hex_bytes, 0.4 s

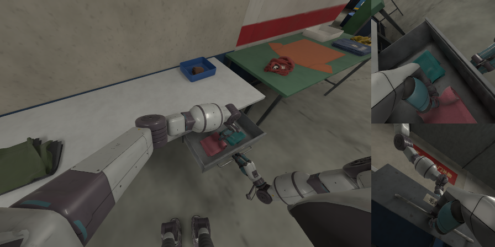R 334 809 297, -43 41 81, -19 -91 37, 0, tips 21 51 152, 30 63 154, 6 62 153. L 262 779 430, -41 89 -22, -78 -46 -42, 0, tips 22 -41 154, 30 -60 154, 10 -60 154. Base. Head -6 54. Camera 1488, 0 81 58, 100 0 0

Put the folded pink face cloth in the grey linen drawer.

800800800800800800FFF8008008008008008008008008007FA75A83287D84E753FFF800800800800800800800800800800800800800800
